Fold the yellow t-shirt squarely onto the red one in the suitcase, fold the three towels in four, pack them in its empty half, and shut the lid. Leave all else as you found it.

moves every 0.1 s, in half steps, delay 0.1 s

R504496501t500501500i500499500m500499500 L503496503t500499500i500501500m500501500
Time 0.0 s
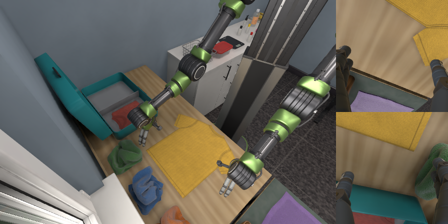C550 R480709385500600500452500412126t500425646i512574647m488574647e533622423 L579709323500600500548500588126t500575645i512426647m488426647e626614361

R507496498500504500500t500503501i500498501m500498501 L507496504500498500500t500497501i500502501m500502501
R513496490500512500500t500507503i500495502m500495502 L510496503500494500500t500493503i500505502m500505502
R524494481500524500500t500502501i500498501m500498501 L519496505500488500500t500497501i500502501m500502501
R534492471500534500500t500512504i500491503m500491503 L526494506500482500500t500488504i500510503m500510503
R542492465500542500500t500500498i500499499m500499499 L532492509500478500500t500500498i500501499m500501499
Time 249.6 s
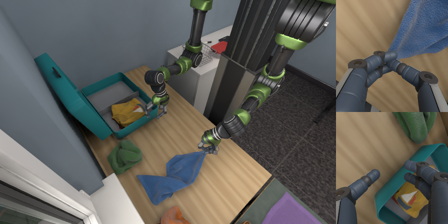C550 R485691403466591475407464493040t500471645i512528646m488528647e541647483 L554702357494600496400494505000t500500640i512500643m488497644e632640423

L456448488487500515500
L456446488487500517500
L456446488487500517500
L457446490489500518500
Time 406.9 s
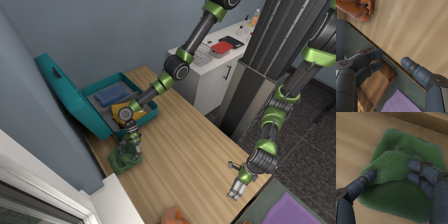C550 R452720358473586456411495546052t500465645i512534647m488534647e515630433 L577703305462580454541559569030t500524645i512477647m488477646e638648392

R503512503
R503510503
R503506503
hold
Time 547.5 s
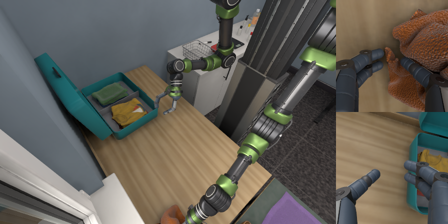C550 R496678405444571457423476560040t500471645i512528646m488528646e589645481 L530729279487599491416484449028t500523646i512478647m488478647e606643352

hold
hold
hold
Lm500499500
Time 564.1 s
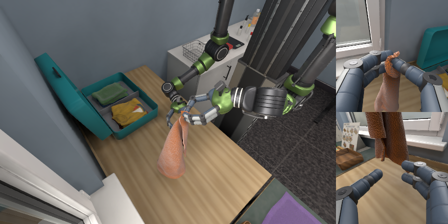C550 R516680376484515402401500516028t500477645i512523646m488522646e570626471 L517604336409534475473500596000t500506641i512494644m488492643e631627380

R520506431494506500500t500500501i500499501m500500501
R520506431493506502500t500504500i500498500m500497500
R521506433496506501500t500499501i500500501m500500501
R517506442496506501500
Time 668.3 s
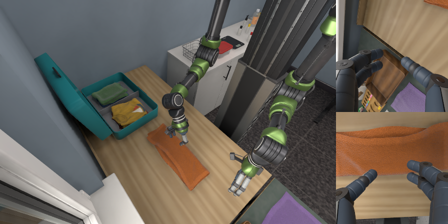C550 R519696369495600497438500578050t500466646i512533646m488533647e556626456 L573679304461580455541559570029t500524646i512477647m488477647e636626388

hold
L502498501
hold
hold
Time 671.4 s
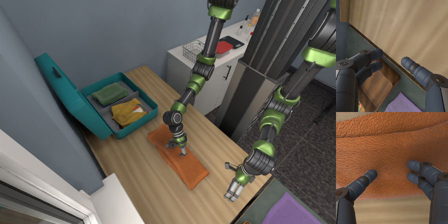C550 R520727369498600499439500580050t500466646i512533646m488533647e555649454 L573701304462580454541559569029t500524646i512477647m488477647e636649388

R501514502
hold
R501506502
hold
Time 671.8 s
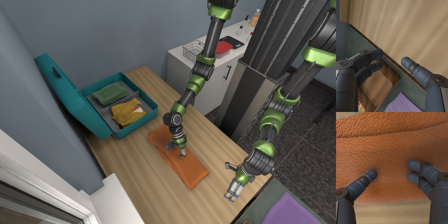C550 R520729368498600498439500580050t500466646i512533646m488533647e555649454 L574701304462580454541559569029t500524646i512477647m488477647e636649388

Rt500499500
Ri500500501
Rt500503499i500498500m500498500
Rt500511498i500492499m500492499
Rt500518495i500487497m500486497
R501506502501498498500t500519495i500486497m500485497
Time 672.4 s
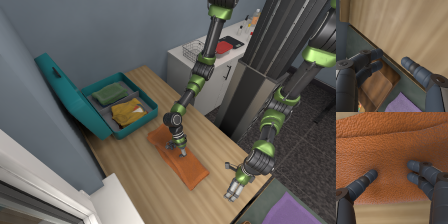C550 R520729368498600498439500580042t500471644i512530646m488530646e554649454 L573701304462580454541559569029t500524646i512477647m488477647e636649388

R503504503t500513497i500489498m500488498
Rt500504500i500495500m500495500
R503502503500500500500t500499502i500498501m500498501
Rt500497502
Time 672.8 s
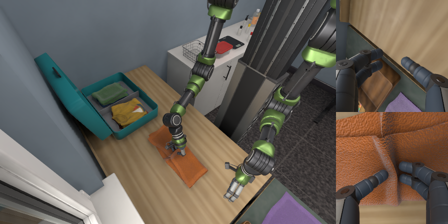C550 R520729368498600499439500579017t500485642i512519644m488519644e554648453 L573701304462580454541559569029t500524646i512477647m488477647e636649388

Rt500496502i500501501m500501501
Rt500492503i500505502m500505502
Rt500489503i500507502m500507502
Rt500490502i500507502m500508502
Rt500491502i500507502m500508502
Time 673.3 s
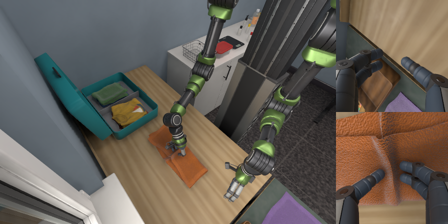C550 R520729368498600499439500579028t500477645i512522646m488522645e554648453 L573701304462580454541559569029t500524646i512477647m488477647e636649388

Rt500493502i500507502m500507502
Rt500494502m500507502
Rt500498500i500502501m500503501
Rt500506498i500496499m500497499
Rt500512496i500491498m500492498
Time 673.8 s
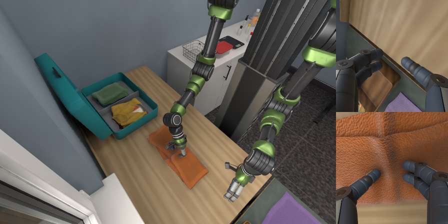C550 R520729368498600498439500579035t500473645i512525646m488525646e554648453 L573701304462580454541559569029t500524646i512477647m488477647e636649388

Rt500517495i500487497m500488497
Rt500518494i500486496m500486496
Rt500518493i500485495m500484495
Rt500512496i500489497m500488497
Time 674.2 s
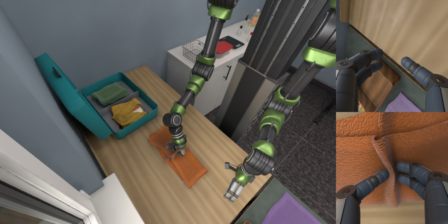C550 R520729368498600499439500579007t500490640i512513643m488514643e554649453 L573701304462580454541559569029t500524646i512477647m488477647e636649388

Rt500507499i500493499m500492499
Rt500507498i500492499m500492499
Ri500492498m500491498
Rt500510496i500490497m500489497
Rt500512495i500488496m500488496
Rt500516492i500486494m500485494
Rt500523487i500480491m500479491
Ri500480490
Rt500523486i500479490m500479490
Rt500524486m500479490
hold
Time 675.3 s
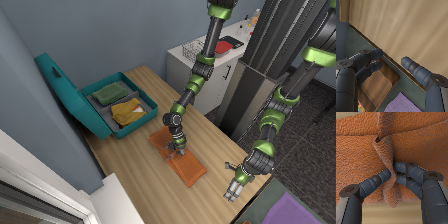C550 R520729368498600499439500579003t500491642i512510644m488511644e554648453 L573701304462580454541559569029t500524646i512477647m488477647e636649388

hold
hold
hold
R501504502
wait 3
R503494503
R503484503
R503468503
R501454502
R501444502
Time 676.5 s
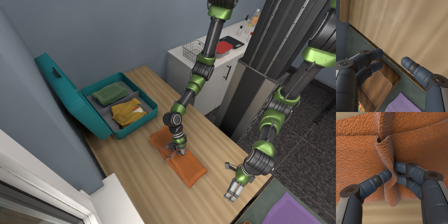C550 R520727369498600499439500579002t500491641i512510644m488511644e555649455 L573701304462580455541559569029t500524646i512477647m488477647e636649388

R501440502498500501500
R501440502
R501440502
R499440502
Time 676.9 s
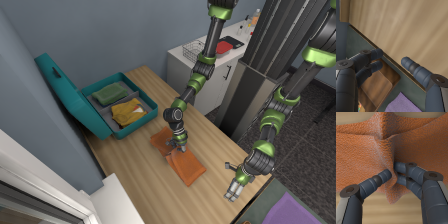C550 R520717369498600498439500579002t500491641i512510644m488511644e556649457 L573701304462580454541559569029t500524646i512477647m488477647e636649388

R500440500
R500448500
R502458501
R501474502499500502500
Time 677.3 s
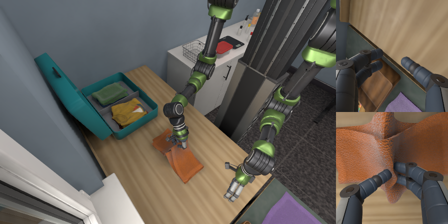C550 R520709369497600498439500579002t500491641i512510644m488511644e557649457 L573701304462580454541559569029t500524646i512477647m488477647e636649388

R501486502
hold
hold
hold
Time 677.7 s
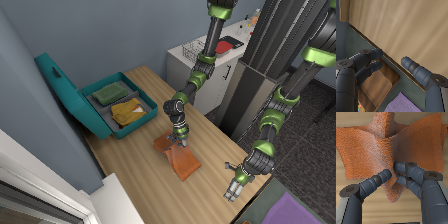C550 R520706369497600498439500579002t500491641i512510644m488511644e557649458 L573701304462580454541559569029t500524646i512477647m488477647e636649388

R501482502
R501464502
R501444502498500501500
R501432502497500503500
R502424501496500505500
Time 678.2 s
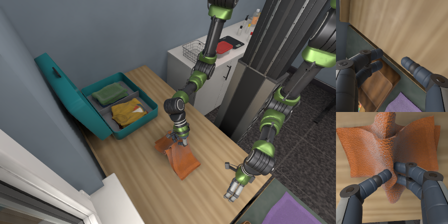C550 R520701369496600497439500579002t500491641i512510644m488511644e557649458 L573701304462580454541559569029t500524646i512477647m488477647e636649388

R502418501496500505500
R501414502496500505500
R501414504
R497416510496500505500
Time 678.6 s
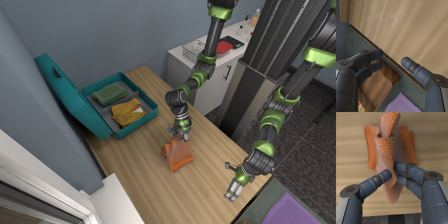C550 R520688369493600495439500579002t500491641i512510644m488511644e557649458 L573701304462580454541559569029t500524646i512477647m488477647e636649388

R494420515496502505500
R486424525494504505500
R481430536494506507500
R476436547494508507500
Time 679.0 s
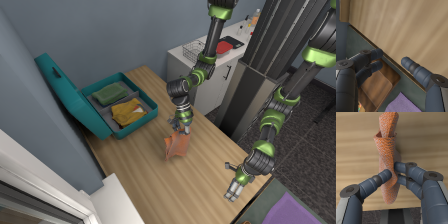C550 R519676371491599493440500580002t500491641i512510644m488511644e557649458 L573701304462580455541559569029t500524646i512477647m488477647e636649388

R472440554493508509500
R471444556493508509500
R472448552491508508500
R476454547494508507500
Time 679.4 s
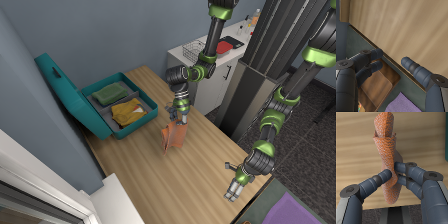C550 R514666379486598489443501582002t500491641i512510644m488510644e559650462 L573701304462580454541559569029t500524646i512477647m488477647e636649388

R480460542494506505500
R486472527
hold
R498494506
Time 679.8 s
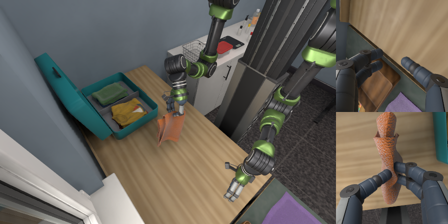C550 R511660385483598487446502584002t500491641i512510644m488510644e560650463 L573701304462580454541559569029t500524646i512477647m488477647e636649388

hold
hold
hold
hold
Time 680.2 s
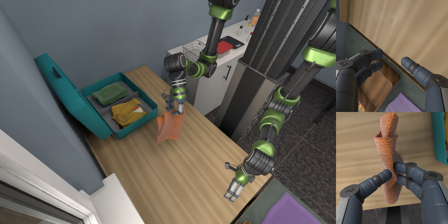C550 R511660385483598487446502584002t500491641i512510644m488510644e559650463 L573701304462580454541559569029t500524646i512477647m488477647e636649388

hold
hold
R488494519500504500500
R475490536498510499500
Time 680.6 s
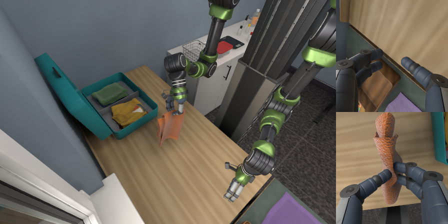C550 R511660385483598487446502584002t500491641i512510644m488510644e559650463 L573701304462580454541559569029t500524646i512477647m488477647e636649388

R461486557496516499500
R452484572494522498500
R448482581494526498500
R442480587494528500500
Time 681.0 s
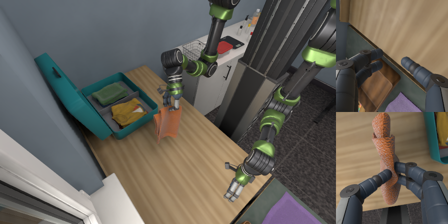C550 R505658393483598486453504588002t500491641i512510644m488510644e561650465 L573701304462580455541559569029t500524646i512477647m488477647e636649388

R439478589494528500500
R439478591494526500500
R440480591494526498500i500480490
R442482592494528498500
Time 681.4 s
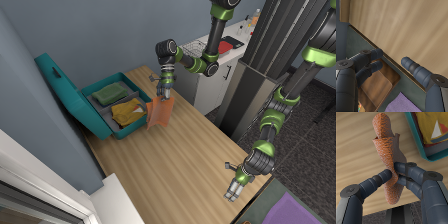C550 R495655407481597485467508594001t500492641i512510644m488510644e562650466 L573701304462580454541559569029t500524646i512477647m488477647e636649388

R444484592495532496500m500479490
R448488593498538493500
R452490594498542491500
R456494596499546489500
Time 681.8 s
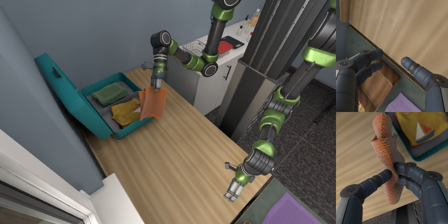C550 R486653422482597486484511598001t500492641i512509644m488510644e561650466 L573701304462580454541559569029t500524646i512477647m488477647e636649388

R456496596499546489500
R458496596499546489500i500480490
R458496596499546489500
R460498597499546489500
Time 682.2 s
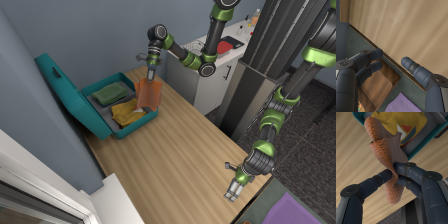C550 R478652437485598489509513599000t500492641i512509644m488510644e558650466 L573701304462580454541559569029t500524646i512477647m488477647e636649388

R464500598499546489500
R472502598499546489500
R483506601499548489500
R497508603500548492500
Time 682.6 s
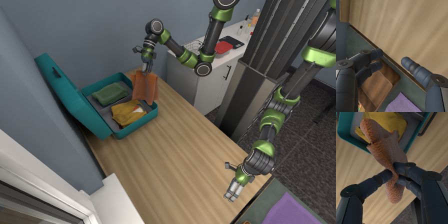C550 R473653452488599491534512593000t500492641i512509644m488510644e555649467 L573701304462580454541559569029t500524646i512477647m488477647e636649388

R508512604502548492500
R516514604502546492500
R519516601502546492500
R520516597500546492500
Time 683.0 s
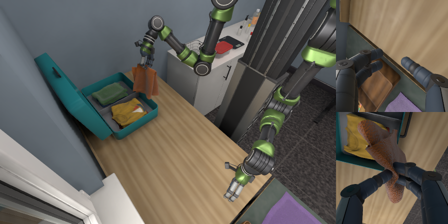C550 R473655469491599494557510581000t500492641i512509644m488510644e557650468 L573701304462580454541559569029t500524646i512477647m488477647e636649388

R516516588502540494500
R516512575502532494500
R510508551501520496500
hold
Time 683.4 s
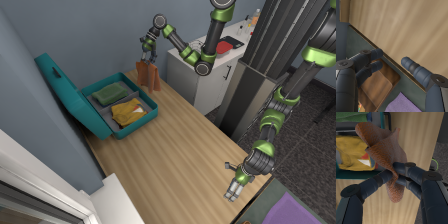C550 R476657482494600496573508567000t500492641i512508644m488510644e559650468 L573701304462580454541559569029t500524646i512477647m488477647e636649388

hold
R503500503
hold
hold
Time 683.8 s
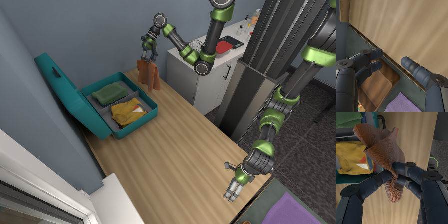C550 R476658484494600496575507565000t500492641i512509644m488510644e559650468 L573701304462580454541559569029t500524646i512477647m488477647e636649388

hold
B501493500
B503481500
R499500502500502500500 B505466500
